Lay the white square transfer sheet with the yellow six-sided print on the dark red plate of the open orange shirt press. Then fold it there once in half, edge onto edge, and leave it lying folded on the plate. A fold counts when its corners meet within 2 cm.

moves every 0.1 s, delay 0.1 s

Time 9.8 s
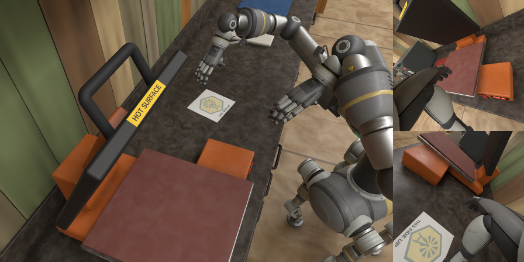C548 R515682486500600500443500418081t513468589i518610590m503610591r489611588l474605570e595659537 L563641395500600500592500540081t513531589i518390589m503389591r489389587l475396571e603629333

R501524501
R500537501
R499545500
R499548500
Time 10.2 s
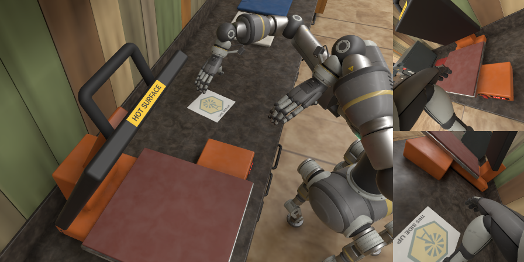C548 R515699486500600500443500418081t513468589i518610590m503610591r489611588l474605570e598657537 L563641395500600500592500540081t513531589i518390589m503389591r489389587l475396571e603629333

R500546501
R500539501
R500532500
R500525500
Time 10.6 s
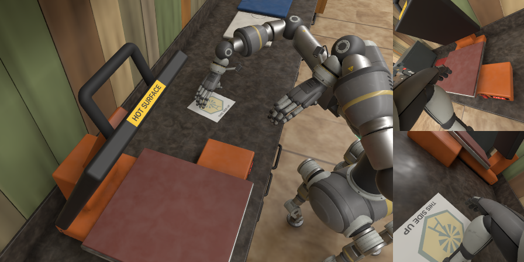C548 R515715487500600500443500418081t513468589i518610590m503610591r489611588l474605570e597659537 L563641395500600500592500540081t513531589i518390589m503389591r489389587l475396571e603629333

R500519500
R500511500
hold
hold
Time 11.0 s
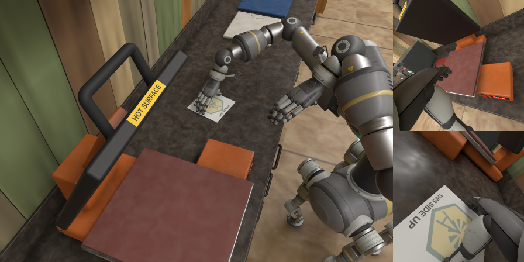C548 R515719487500600500443500418081t513468589i518610590m503610591r489611588l474605570e596660537 L563641395500600500592500540081t513531589i518390589m503389591r489389587l475396571e603629333

R500500500
R500501500500500499500
hold
R500502500
R500503500
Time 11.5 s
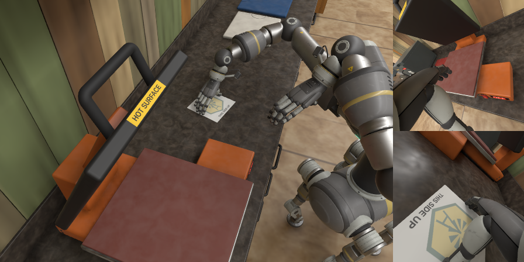C548 R515720487501600500443500418081t513468589i518610590m503610591r489611588l474605570e596660537 L563641395500600500592500540081t513531589i518390589m503389591r489389587l475396571e603629333

R500503500
R500504500
R500505500
R500500500
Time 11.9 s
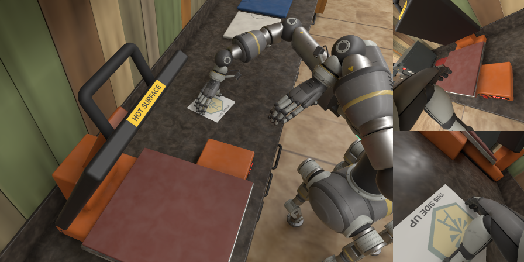C548 R515720487500600500443500418081t513468589i518610590m503611590r489611588l474605570e596660537 L563641395500600500592500540081t513531589i518390589m503389591r489389587l475396571e603629333

Rt500501500
Rm501499502
hold
hold
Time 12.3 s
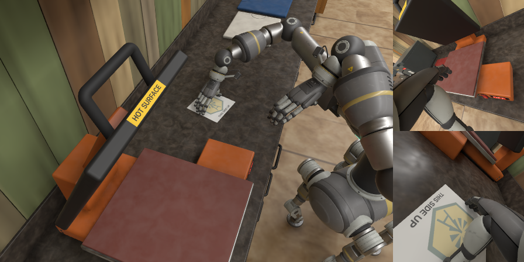C548 R515720487500600500443500418081t513469589i518610590m504611591r489611588l474605570e596660537 L563641395500600500592500540081t513531589i518390589m503389591r489389587l475396571e603629333

hold
Rt500502503i500497503m500496503r500497502l501498503
Rt500502502i500498501m500498501r500494504l502496505
Rt500499500r500496503l501497503
Rt500502502i500498501m500496502r500499501l500499501
R500502500t500506505i500495504m500496502r500498502l501498502
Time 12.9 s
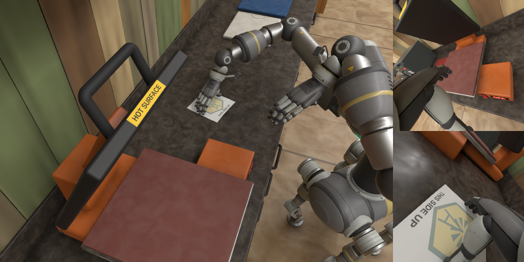C548 R515720487500600500443500418081t513469590i518608591m503611591r489607591l475601575e596660537 L563641395500600500592500540081t513531589i518390589m503389591r489389587l475396571e603629333

Rt500514509i500491506m500494503r500497503
Rt500521511i500487506m500492503r500496503l500499501
R500503500t500520510i500488506m500493503r500497502l500499501
R500504500t501519509i500489505r500498502
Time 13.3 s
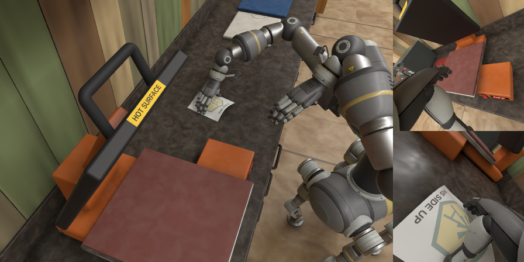C548 R515719487500600500443500418081t512478595i517600596m503603594r489603594l476598577e596660537 L563641395500600500592500540081t513531589i518390589m503389591r489389587l475396571e603629333

R500505500t501517508m500497502r500498501
R500505500500500500500t501516507i500493504m500497502r500498501l500499500
R499504499t501516506i500493503m500497502r500497502l500499501
R499504499t501517506i500492504m500496503r500497502l500498502
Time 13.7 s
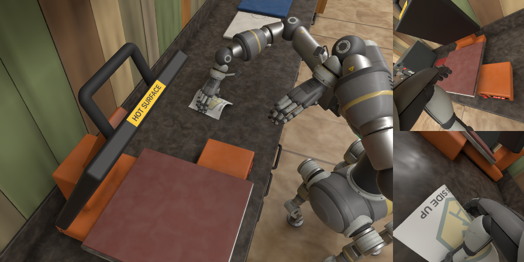C548 R515718487501600501443501418081t512486600i517595599m503599597r490601596l477596580e596659537 L563641395500600501592500540081t513531589i518390589m503389591r489389587l475396571e603629333

R499504499t501518505i500491504m500496503r500496503l500498502
R500504499t501518505i500491504m500496503r500496503l500497502
R500503499t501518503i500491503m500495502r500496503l500496503
Rt501518503i500492503m500495502r500496502l500497502
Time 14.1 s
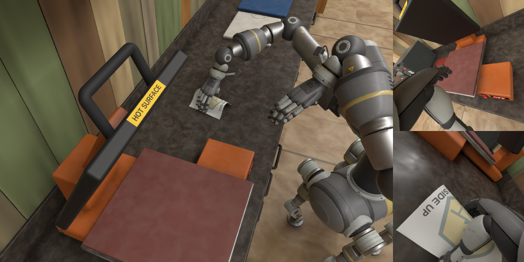C548 R515717487501600501443501418081t512494603i517588602m503595600r490596599l477593582e596659537 L563641395500600501592500540081t513531589i518390589m503389591r489389587l475396571e603629333

R499503499t501517502i500492503m500495502r500496502l500497502
R499503499t501522502i500488505m500491505r500494502l500495503
R499503499t501520501i500489504m500492504r500492502l500494504
Rt501518501i500490503m500493503r500493501
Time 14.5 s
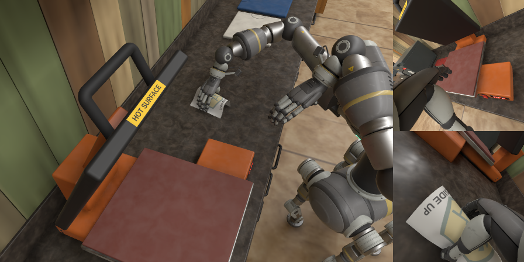C548 R515716487500600501443501418064t513507606i517581607m504586604r490589602l476588586e596659537 L563641395500600500592500540081t513531589i518390589m503389591r489389587l475396571e603629333

R500504500t501515501i500489502m500494502r500493501l500495503
R500504500t501518498i500485499m500489500r500492500l500494503
R500504500r500490500l500492504
R500503500r500493500
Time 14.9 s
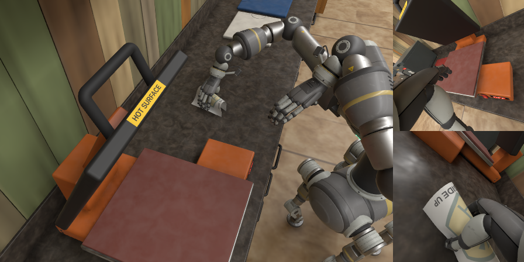C548 R515716486500600500443500418035t513524605i517569607m504575605r490579602l476581589e596659537 L563641395500600501592500540081t513531589i518390589m503389591r489389587l475396571e603629333

Rt501511495i500484496m500486499r500493500l501493502
Rt500506497i500485497m500484499r500492500l501492501
Rt500499499i500490498m500488499r500490500l500490501
Rt499494501i500497500m500493500r500489500l500490500
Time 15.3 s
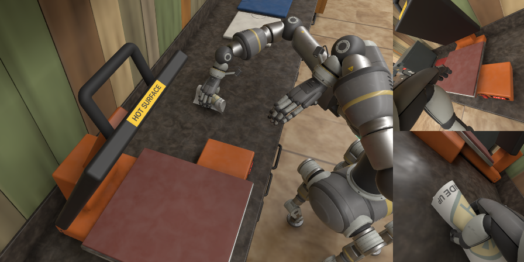C548 R515716487500600500443500418013t514531602i517554604m504560604r490568602l477569592e596659537 L563641395500600500592500540081t513531589i518390589m503389591r489389587l475396571e603629333

Rt499493502r500489500l500490500
R500502501t499494502i500501501r500489500l500489500
Rr500489500l500490500
R500502500t500497501
